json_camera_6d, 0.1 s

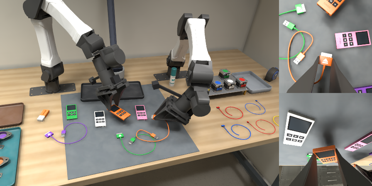R -106 50 947, 36 91 20, 64 -40 66, 39. L 65 84 913, -55 65 52, 16 -52 84, 25. Camera 642, 6 -82 -57
{"right": {"position": [-0.106, 0.050, 0.947], "rotation": [-0.679, 0.112, 0.726, 0.638, -0.400, 0.658], "gripper": 0.039}, "left": {"position": [0.065, 0.084, 0.913], "rotation": [-0.817, -0.547, -0.181, 0.164, -0.522, 0.837], "gripper": 0.025}}

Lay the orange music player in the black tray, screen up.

{"right": {"position": [-0.118, 0.053, 0.941], "rotation": [-0.777, 0.190, 0.600, 0.460, -0.479, 0.748], "gripper": 0.029}, "left": {"position": [0.025, 0.076, 0.905], "rotation": [-0.826, -0.533, -0.184, 0.142, -0.513, 0.846], "gripper": 0.015}}
